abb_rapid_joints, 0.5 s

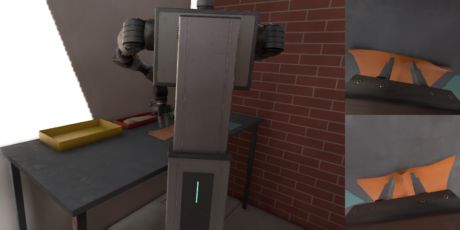R joints 76 -9 -117 93 -58 -25 140, 391 73 28, 13 15 -98, -75 66 0, 43. L joints 77 25 -112 90 -58 -1 24, 466 163 27, -14 -16 -98, 76 -65 -1, 44. Torso joints 804. Base. Camera -918 76 448, 97 3 -25, 4 -100 4
T_ROB_R: MoveAbsJ [75.8,-9.2,-117.4,92.9,-57.8,-24.6,140.5], vmax, fine, tool0;
T_ROB_R: g_MoveTo 42.7;
T_ROB_L: MoveAbsJ [76.5,24.6,-111.8,90.1,-57.9,-1.0,23.9], vmax, fine, tool0;
T_ROB_L: g_MoveTo 43.9;
Set_torso [804.4];
Set_base [0.0,0.0,0.0];

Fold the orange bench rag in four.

T_ROB_R: MoveAbsJ [74.6,-9.3,-118.2,91.3,-56.5,-24.8,138.6], vmax, fine, tool0;
T_ROB_L: MoveAbsJ [75.5,24.3,-112.1,88.8,-57.0,-1.5,22.9], vmax, fine, tool0;
Set_base [-0.2,0.0,0.0];
